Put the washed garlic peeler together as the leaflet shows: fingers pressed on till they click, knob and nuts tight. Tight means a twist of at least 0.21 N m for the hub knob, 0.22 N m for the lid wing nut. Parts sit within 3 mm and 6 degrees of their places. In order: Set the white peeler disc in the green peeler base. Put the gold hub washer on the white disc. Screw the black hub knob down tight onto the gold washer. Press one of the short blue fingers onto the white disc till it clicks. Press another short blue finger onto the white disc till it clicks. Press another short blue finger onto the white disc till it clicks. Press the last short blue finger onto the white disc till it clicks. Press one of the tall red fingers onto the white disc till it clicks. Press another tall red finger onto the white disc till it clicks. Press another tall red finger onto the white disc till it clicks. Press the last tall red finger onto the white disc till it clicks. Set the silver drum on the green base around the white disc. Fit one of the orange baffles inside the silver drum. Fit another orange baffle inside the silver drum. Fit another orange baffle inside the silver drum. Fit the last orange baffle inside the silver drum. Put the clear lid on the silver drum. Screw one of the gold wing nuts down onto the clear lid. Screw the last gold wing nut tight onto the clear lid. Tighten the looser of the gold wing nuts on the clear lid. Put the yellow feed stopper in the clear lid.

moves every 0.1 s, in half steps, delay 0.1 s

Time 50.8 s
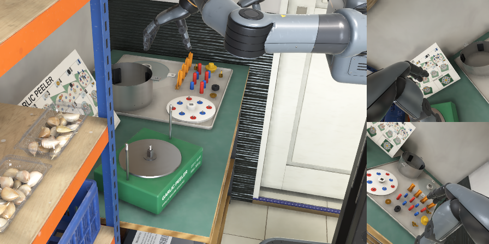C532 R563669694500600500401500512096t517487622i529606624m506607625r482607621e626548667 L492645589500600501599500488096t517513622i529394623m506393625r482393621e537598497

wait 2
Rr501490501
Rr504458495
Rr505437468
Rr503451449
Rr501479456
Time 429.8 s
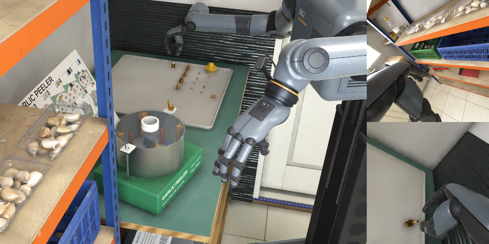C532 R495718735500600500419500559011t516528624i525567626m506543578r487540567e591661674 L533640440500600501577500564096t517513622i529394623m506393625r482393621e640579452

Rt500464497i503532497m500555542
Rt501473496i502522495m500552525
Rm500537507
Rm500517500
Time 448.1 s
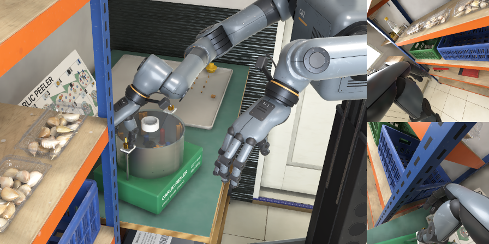C532 R460685510500600500408500460044t516511624i526572625m506572625r487540567e526647599 L533640440500600500577500564096t517513622i529394623m506393625r482393621e640579452

R477500530t501511499
R487502538t497511499
R496504544t495509499 L496500507
R507504544t494505499e499510541
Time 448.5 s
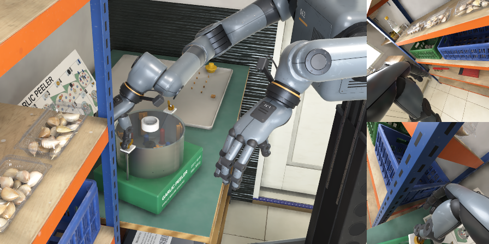C532 R458684513500600499408499460035t525520624i526572625m506572625r487540567e526648602 L533640439500600501576500565096t517513622i529394623m506393625r482393621e641579452

R519504535t492499500 L496498507
R529506519t490493501
R532506503t488487502
R529508488t490482503 L504498501
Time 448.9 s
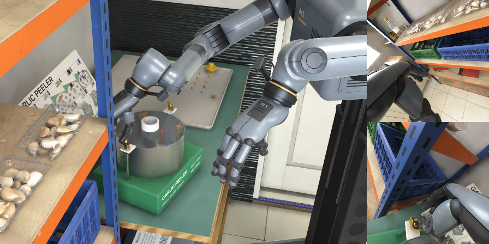C532 R462684518499600499408499461019t519537620i526572625m506572625r487540567e526651608 L532640441500600501577500564096t517513622i529394623m506393625r482393621e640579452

R526508477t494478504
R515506469t498480503 L504498499
R500502465t502487501
R486500470t505494500
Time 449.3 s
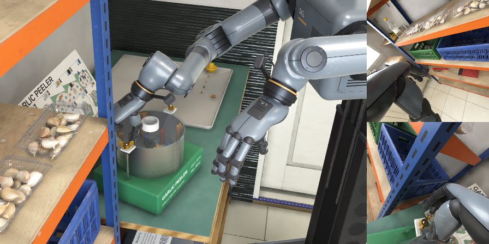C532 R465685515500600500408500461039t509517623i526572625m506572625r487540567e527651605 L532640441500600500577500564096t517513622i529394623m506393625r482393621e640579452

R476500480t506499500 L501502496
R470500495t507504501
R470500506t506508501
R479500510t505511500 L497498503
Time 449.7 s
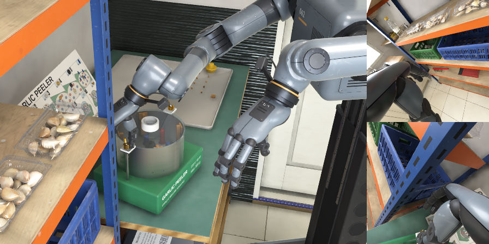C532 R460685510500600500408500460049t516507624i526572625m506572625r487540567e526647599 L533640440500600501577500564096t517513622i529394623m506393625r482393621e641579452

Rt502514499
Rt499514499
R494502507t498512499
Rt498510499
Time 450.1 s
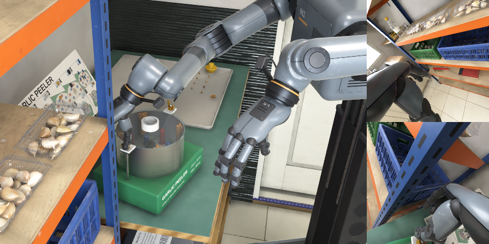C532 R458685510500600500408500461039t520516624i526572625m506572625r487540567e526647599 L533640440500600501577500564096t517513622i529394623m506393625r482393621e640579452

Rt498507499 L500500502
R496500509t497505499
R490500518t497503499
R490500525t497501500
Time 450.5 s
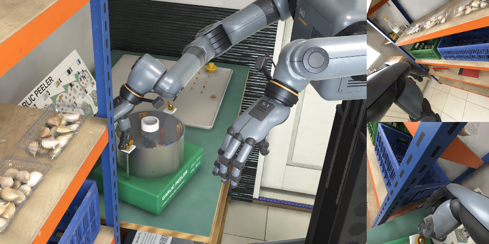C532 R458685512500600500408499461031t519525623i526572625m506572625r487540567e526647601 L533640440500600501577500564096t517513622i529394623m506393625r482393621e640579452

R497502530
R506502530t497498500 L502500500
R515502526t496495500
R522502519t497493501
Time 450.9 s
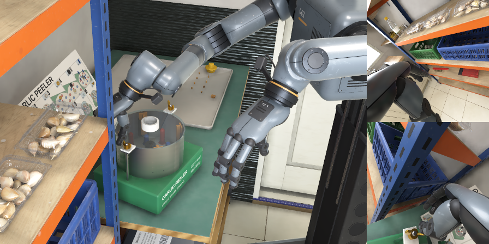C532 R458685517499600500408499461028t517528622i526572625m506572625r487540567e526649606 L533640440500600501577500564096t517513622i529394623m506393625r482393621e640579452

R528504510t497492501e502508521
R529502500t499491501
R527500490t500492501 L500498500
R523500480t501493501
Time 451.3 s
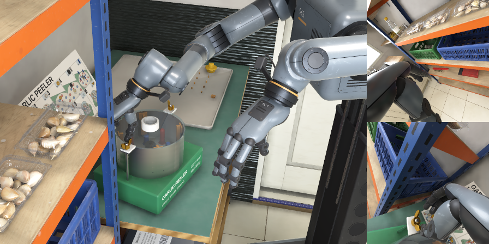C532 R462685519499600500408499461033t514523623i526572625m506572625r487540567e526651609 L533640441500600501577500564096t517513622i529394623m506393625r482393621e640579452

R516500475t502496501
R504500472t503498500
R494500472t504501500
R487498477t504504500
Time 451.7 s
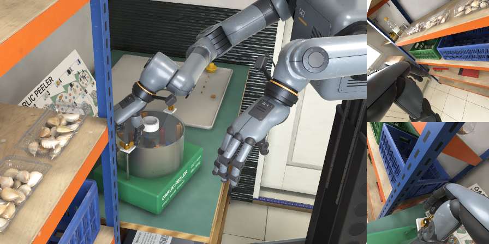C532 R465685514500600500408500461041t514515624i526572625m506572625r487540567e527651606 L533640441500600500577500564096t517513622i529394623m506393625r482393621e640579452

R481498484t504505500
R478498489t503507500
R479498495t503508499
R481500502t502510499
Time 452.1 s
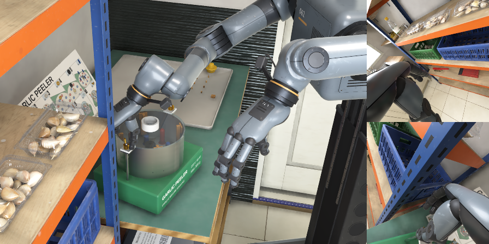C532 R462685511500600500408500461042t517513624i526572625m506572625r487540567e526648600 L533640441500600500577500564096t517513622i529394623m506393625r482393621e640579452

R481500504t501513499
R482500506t500515498
R484500507t499517498
Rt499519497
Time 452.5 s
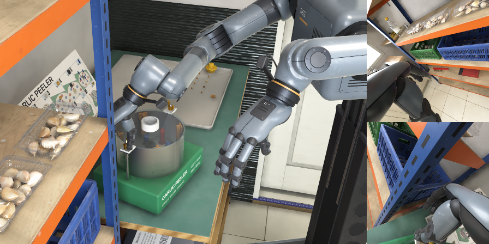C532 R460685511500600500408500460045t519511624i526572625m506572625r487540567e526647600 L533640440500600501577500564096t517513622i529394623m506393625r482393621e640579452

R486500507t498521497
Rt498522497 L495502503
Rt497523496
R484500507t497525496 L494502501
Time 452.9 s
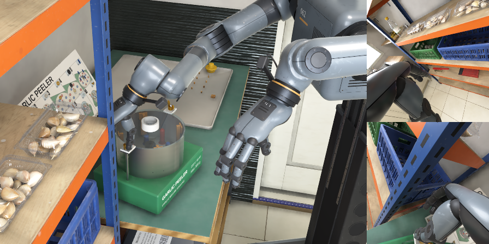C532 R460685511500600500408500460043t520512624i526572625m506572625r487540567e526648600 L533640440499600501577500564096t517513622i529394623m506393625r482393621e640579452

Rt497525495
hold
Rt496519496
Rt495517496
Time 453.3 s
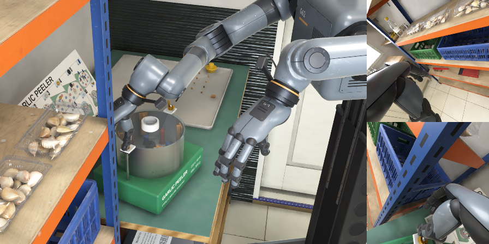C532 R460685511500600500408500461033t519523623i526572625m506572625r487540567e526647600 L533640440500600501577500564096t517513622i529394623m506393625r482393621e640579452

R486500509t495515496
R483500513t495514496
R481500520t495513497 L496500501
R480500524t495512497
